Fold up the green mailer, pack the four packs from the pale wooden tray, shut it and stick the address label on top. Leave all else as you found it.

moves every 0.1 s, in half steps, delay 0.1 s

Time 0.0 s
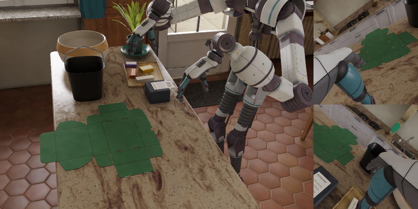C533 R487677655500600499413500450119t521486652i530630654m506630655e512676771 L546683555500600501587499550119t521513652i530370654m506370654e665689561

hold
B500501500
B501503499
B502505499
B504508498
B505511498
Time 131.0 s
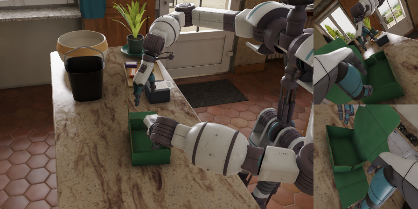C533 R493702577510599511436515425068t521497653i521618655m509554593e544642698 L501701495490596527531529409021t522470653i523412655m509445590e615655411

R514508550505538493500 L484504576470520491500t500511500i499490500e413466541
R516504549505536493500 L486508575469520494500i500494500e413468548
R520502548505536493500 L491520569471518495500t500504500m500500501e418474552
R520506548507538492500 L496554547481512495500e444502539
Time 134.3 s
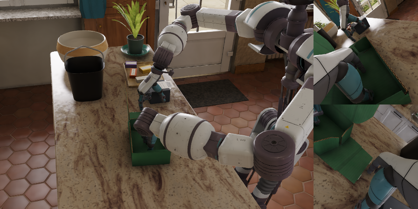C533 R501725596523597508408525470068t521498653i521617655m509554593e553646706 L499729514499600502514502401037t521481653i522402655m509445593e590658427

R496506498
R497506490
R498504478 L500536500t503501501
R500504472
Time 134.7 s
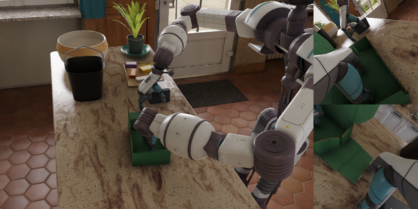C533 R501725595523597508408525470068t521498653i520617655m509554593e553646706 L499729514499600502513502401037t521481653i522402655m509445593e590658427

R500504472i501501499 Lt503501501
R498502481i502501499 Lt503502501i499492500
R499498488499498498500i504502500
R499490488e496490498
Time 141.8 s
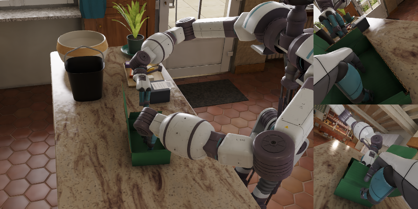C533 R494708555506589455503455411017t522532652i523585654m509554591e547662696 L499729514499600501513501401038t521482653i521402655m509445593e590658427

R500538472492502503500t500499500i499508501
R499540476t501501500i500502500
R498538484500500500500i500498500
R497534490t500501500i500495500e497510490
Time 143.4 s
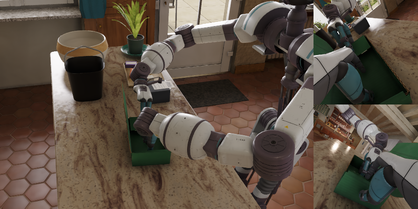C533 R495718548504587450506450414022t521530653i522591655m509555586e547670691 L499729514499600502513502401039t522483653i521402655m509445593e590658427

R495532494504500499500t500499500i500499500m500500501 Lt503502500
R497526487514500499500t500497500i500501500
R498526484520500499500t500497500i500502500
R498530481521500501500t500499500i500501500 L500536497t503501501
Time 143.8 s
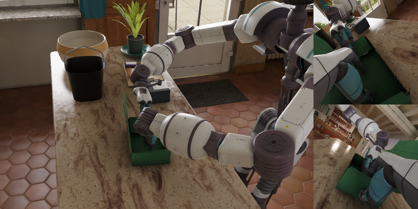C533 R494721548503588452507452413022t522530653i522591655m509555583e547671690 L499729514499600502513502401039t521483653i521402655m509445593e590659427

R499534480523500500500t500499500m500500503 Lt503500501
R498538478519500498500t500496500i500503500m500500507e469480474 Li500493500
R500542477515498496500t500494500i500505500m500500509 Li500493500
R499536483t500498500i500502500m500500511
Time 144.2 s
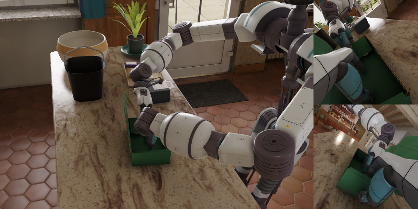C533 R494723547501594465506465407028t521525653i522594655m509555578e541664686 L499729514499600501514501401039t521483653i521402655m509445593e590658427

R497518492502498496500i500499500m499501513 Lt504499501
R495508504t500500501m499500517
R495502507i500496500m499500514
R495500507i500496500
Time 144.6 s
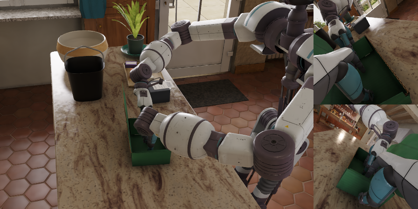C533 R495722547501594466507466406031t521523653i522595655m509554582e540663687 L499729514499600501514501401039t521482653i521401654m509445593e590658427

R494500505i500496500
R492502503i500494500 Li501494501
R492504503t500503499i500499500m500501503
R494506505t500507499i500495499m500501500 Lt503500500
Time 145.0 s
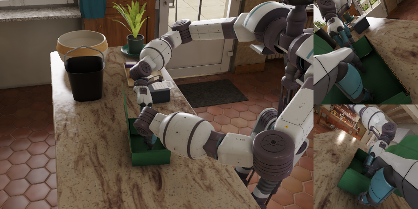C533 R494721549502594466507466406029t521523654i522591655m508554591e541663688 L499729514499600501514501401038t522482654i521401654m509445593e590658427

R495506507m500500498
R495508504t500506499i500495499m500500497 Li500496500
R495508504i500496500 Li499496500
Rt500503500i500496500 Lt503501500
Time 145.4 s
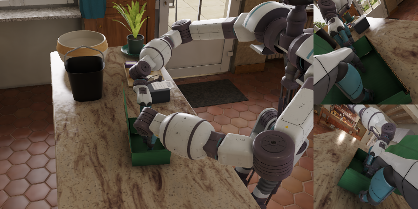C533 R494721550502594466507466406021t521529653i522588654m508554590e542663689 L498729514499600501514501401038t522482653i522401655m509445593e590658427

Rt500502500i500496500
R496506501t500503500i501495499
R496508501t500503500i501494499m500500499
Rt500504500i501493499 Li499497501
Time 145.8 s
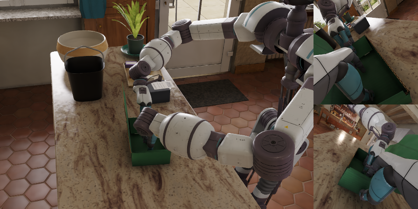C533 R494721550503594466507466406017t522532652i522586655m509554588e542663689 L498729514499600501513501401039t522482653i522401654m509445593e590658427

Rt500504499i501493499
Rt500505499i501492499m500500499
Rt500506499i501491499
Rt500505499i501491498m500500499
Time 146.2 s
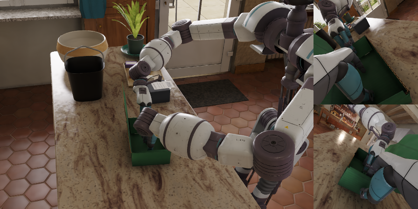C533 R494721550503594466507466406010t522537652i523582654m509554587e542663689 L498729514499600502513502401039t522482653i521402655m509445593e590658427

Rt500506499i501490498
Rt500507499i501490498m500500499
Rt501508498
Rt501509498i501491498m500500499
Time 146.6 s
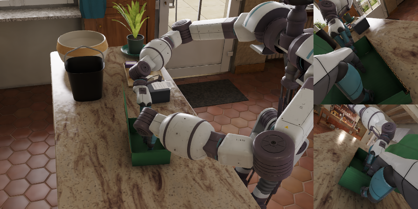C533 R494721550503594466507466406003t522542651i524576653m509554586e542663689 L498729514499600502513502401039t522483653i521402655m509445593e590659427

R496502498t501510497i501491497m500501499 Li499496500
R498496497t501511497i502490497m500501498 Lt503499501
R498494497t501513497i502489497
R496492498t502514496i502489497
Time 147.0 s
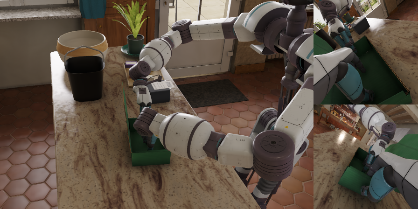C533 R494721550503594466507466406000t522543651i524573653m509555585e542663689 L498729514499600502513502401039t522483653i522402655m509445593e590658427

Rt502517495i502488496m500500499
R496502498t502518494i502487495
R496512498t502519493i502486495m500500499
R499520498t502520493i502486495m500500499 Lt503499500i499497500
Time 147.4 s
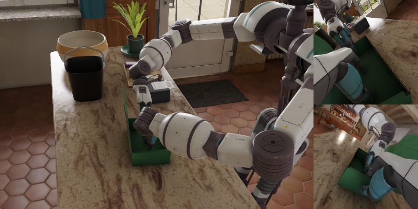C533 R494721550503594467507466406000t522544652i525570653m509555583e542662689 L498729514499600501513501401038t522482654i521402655m509445593e590658427

R498528497t502520493i502485495
R498534497t503520493i503484494m500500499
R498538497t502519493i503481492m500500499
R498542494i504479492m500500498 Li499496500
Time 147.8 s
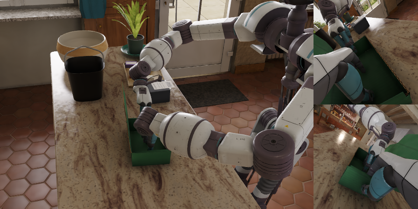C533 R494722551502594466507466406000t522548651i524571654m509555582e543663689 L499729514499600501513501401039t522483653i521402654m509445593e590658427

R498544491e499512493
R498548491t502517494i504476490e499512493 Lt504498500
R498550491t502518494m500500499e499516493
Rt503519493i504475489 Lt504497500
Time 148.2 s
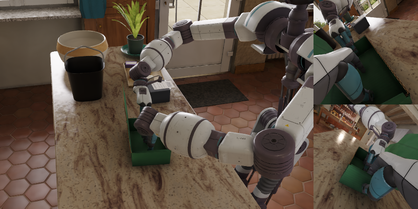C533 R494723551502594465507465406000t522550649i525573654m509556581e543663689 L499729514499600501514501401039t521483653i521402654m509445593e590658428

Li500496501
hold
Ri502474488m500499498
hold
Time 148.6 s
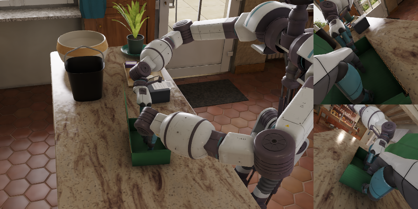C533 R493723551501594465507465406000t523550649i528573654m508556580e543663689 L499729514499600501514501401039t521483653i521402654m509445593e590658427

Rt501516494i500477490 Lt504496501
R498538491t501507498i500490497m500499500
R496524495t501500500i501500500m500500501
R493514498t501500500i503501500m500500501
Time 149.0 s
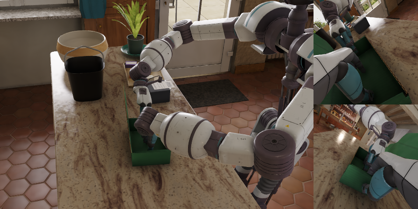C533 R494723551502594466507466406000t522550649i526573654m508557580e543663689 L499729514499600501514501401039t521483653i521402654m509445593e590658427

R493504498t501499500 Lt504498500i500495501
R493502498i501500500 L502520499t504499500i500493501
R494500499t500498500i500501500 L501502502t504500500
R497480500t499493501i499507500m500499502 L501496502t503501500i501493500
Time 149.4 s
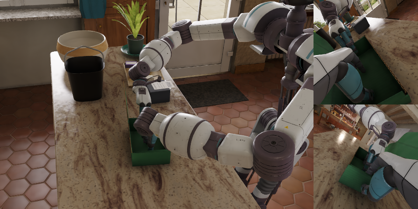C533 R493722551503594466507466406000t523547650i528575655m509557580e543663689 L499729514500600501514501401038t523481654i521400655m509445593e590658427

R498452501t498484502i496511500m500499506e498472507 L501494504t499502500
R501422502t499484503i496510500m500500507e496460508 L502474503t497503500i500503500
R504410505t499494502i496501500m500500507e496458511 L506452501i500505500
R502422532502498499500t500497501i498501500m500499506e510462525 L503426498t498501500e498458491
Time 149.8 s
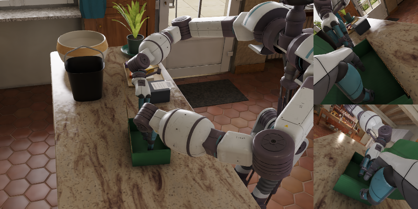C533 R492709551502594466507466406018t522532652i524586655m509556587e542658691 L498724515499600500514500401043t523484654i521396655m509445593e590656426

R497452571504496499500t500495501i498504500m500499505e528468542 L503416498t499499500i500499500e498454491
R495480601506494501500t500491501i499509500m500499503e542476553 L501412492t499498500i500501500e501456489
R494496615506492501500t500489500i499510500e546478555 L504418479500498497500t499500500
R496508618508490501500t500488500i499511500e547480552 L510446449t500493499i501509499m500500498
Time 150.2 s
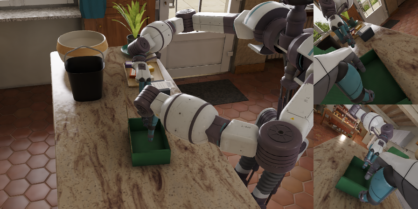C533 R492697567501595469510469406026t521526654i522591655m509555592e547650699 L499704513499600500514500401041t522483654i522398655m509445593e590647424

R497506615510490503500t500488500i499511500e546478548 L514470415500496497500t500499500i500501500m499500500
R500508612510490503500t500491500i499508500e543476542 L517488395500494497500t500499500i500501500
R500512612511488501500i500505500 L517494392500494497500t499502500m500500501
R499512615512488503500 L515490396t500501500
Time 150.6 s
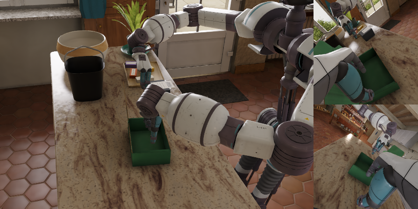C533 R491697594500597475519475405046t521513653i521603655m509554593e559644712 L502696493499600500518500402037t521481653i522402655m508446593e601642415

R499516618512488503500 L515490399500496497500t500501500e549492472
R500516620512488503500 L514490402499494498500e547488473
R501512617512488503500 L514488402499494498500e544488478
R501512614512488503500 L514492415499496498500e535494483
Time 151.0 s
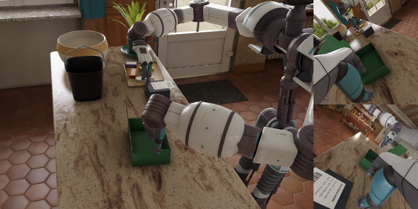C533 R491699615499598481526482405047t521512653i521604655m509554593e566640717 L505692475499600500521500402038t521482653i522402655m509445593e609640410

R501512614511486504500 L509494431e526496487
R501514617512486503500 L506502462500498497500e513500494
R499512618512488503500 L500502487
R499512618512488503500
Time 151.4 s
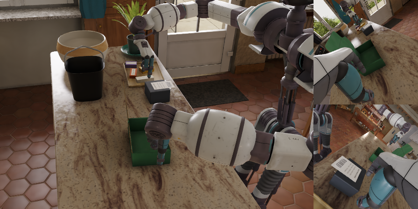C533 R492700639497599488535490407047t521512653i521604655m509554593e574636723 L507691462500600501523501403038t521482653i522402655m509445593e615639407

R502516618512488503500
R501512617511488504500
R501510614512488506500
R502516616512490503500
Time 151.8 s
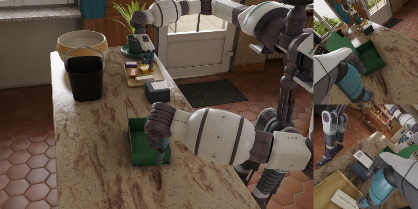C533 R492702663494600495543498410047t521512653i521604655m509554593e581632726 L506691463500600500523500403038t521482653i522402655m509445593e615639408

R501524614511490501500
R498534614510492503500
R499544608507494502500 L498504501
R501546591
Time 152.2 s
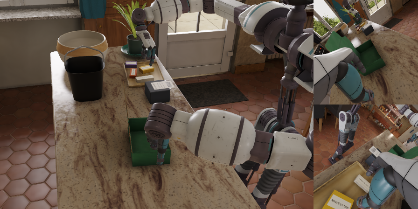C533 R492707687492600500549505413047t521512653i521604655m509554593e585630728 L507691463500600500523500403038t521482653i522402655m509445593e615639408

R501542568
R501528540503500500500
R500514516
hold
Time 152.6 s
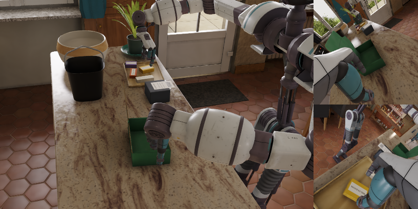C533 R492713699491600501549505413047t521512653i521604655m509554593e585631728 L506691463500600500523500403038t521482653i522402655m509445593e615639408

hold
hold
hold
R501500502
R504498502 L498502501
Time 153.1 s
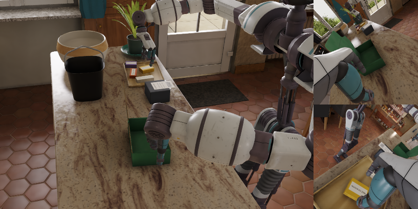C533 R492714699491600502549506413047t521512653i521604655m509554593e585631728 L506691463500600500523500403038t521482653i522402655m509445593e615639408

hold
hold
L500500500
hold
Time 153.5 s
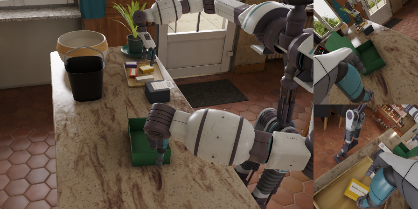C533 R492713699491600502549506413047t521512653i521604655m509554593e586630728 L506691463500600500523500403038t521482653i522402655m509445593e615639408

R498506501
R495522507
R490538510
R491546507
R492544503
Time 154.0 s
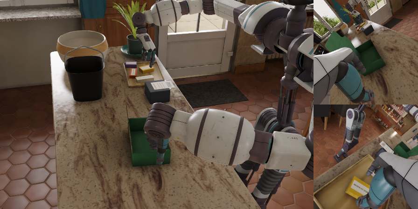C533 R491717701491600502549506413047t521512653i521604655m509554593e584632728 L506691463500600500523500403038t521482653i522402655m509445593e615639408

R498538501
R503532500
R503520500
R500508500
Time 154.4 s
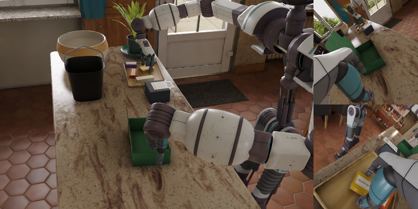C533 R491725701492600502549506413047t521512653i521604655m509554593e582635727 L506691463500600500523500403038t521482653i522402655m509445593e615639408

hold
Rt500503500i500499500
Rt500507500i500495500
Rt500510500i500492500
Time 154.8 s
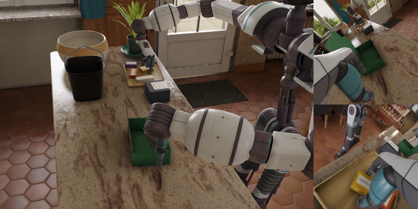C533 R491727701491600502549506413045t521513653i521604655m509554593e582635726 L506691463500600500523500403038t521482653i522402655m509445593e615639408

Rt500510500i500490500
Rt500503500i500495500
Rt500502500i500501500
Rt500501500i500497500
Rt501505499i501493499m500500498
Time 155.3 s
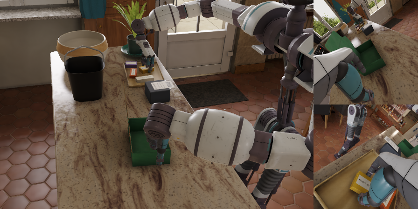C533 R491726701491600502549506413034t521522653i521597655m509554593e582635726 L506691463500600500523500403038t521482653i522402655m509445593e615639408

Rt500508499i501489499m500499496
hold
Rt500509499i501490499m500500496
Rt501510499m500500496
Rm500500496
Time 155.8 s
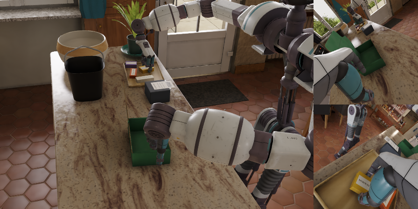C533 R491727701491600502549506413031t521522653i522594655m509554588e582635726 L506691463500600500523500403038t521482653i522402655m509445593e615639408

Rm500500496
hold
Rm500500496
hold
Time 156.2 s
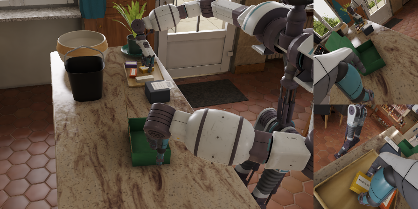C533 R491727701491600502549506413031t522522653i522594655m509554583e582635726 L506691463500600500523500403038t521482653i522402655m509445593e615639408

R500498500m500501497
hold
hold
R500494500m500501499
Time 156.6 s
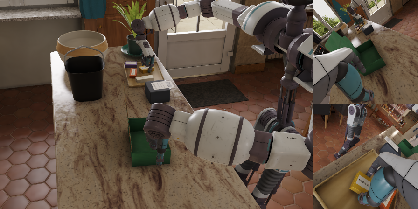C533 R491726701491600502549506413032t522522653i522594655m509555580e582635727 L506691463500600500523500403038t521482653i522402655m509445593e615639408

R500470497
R501444492
R499422470
R501416446
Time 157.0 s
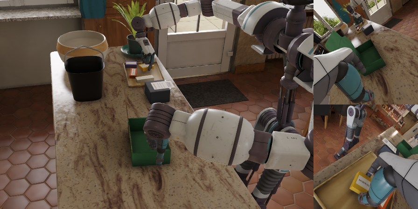C533 R490721701491600502549506413032t522522653i522594655m509556579e583633727 L506691463500600500523500403038t521482653i522402655m509445593e615639408

R499422424
R499434409500502500500
R499454396500506500500
R500472388499508498500
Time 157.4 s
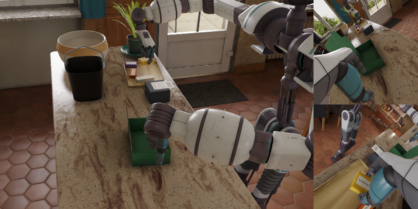C533 R491705686491600502549507413032t522522653i522594655m509556579e584631728 L506691463500600500523500403038t521482653i522402655m509445593e615639408

R501488385499508498500
R502496384497510500500e472508487
R502498384498510501500
R501498379498510501500
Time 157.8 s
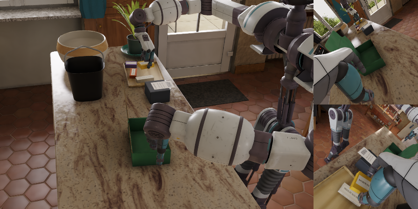C533 R491701663492600503544507410032t522522653i522594655m509556579e580632726 L506691463500600500523500403038t521482653i522402655m509445593e615639408

R503500381497510500500
R502500384497510500500
R499498383498512501500
R499498383498512501500e452518469
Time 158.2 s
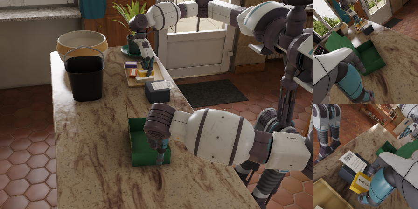C533 R491701638492600504537507407032t522522653i522594655m509556579e573636722 L506691463500600500523500403038t521482653i522402655m509445593e615639408

R502498384498510501500e450518466
R502500384498510501500e445518459
R501500382497510500500
R501498382497510500500
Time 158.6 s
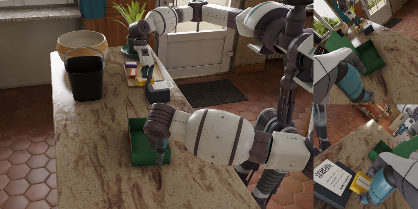C533 R491701614492600505529507405032t522522653i522594655m509556579e562640714 L506691463501600500523500403038t521482653i522402655m509445593e615639408

R502498384498510501500
R505500384498508501500
R505500384498508501500e442518439
R507500383500508500500e442514433
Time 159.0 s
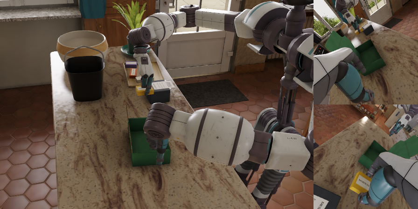C533 R492700589492600505523506403032t522522653i522594655m509556579e550646703 L506691463500600500523500403038t521482653i522402655m509445593e615639408

R508500384500506500500e443516428
R509500383498504501500e446518425
R513504385498504501500e446518423
R513500385e448514418
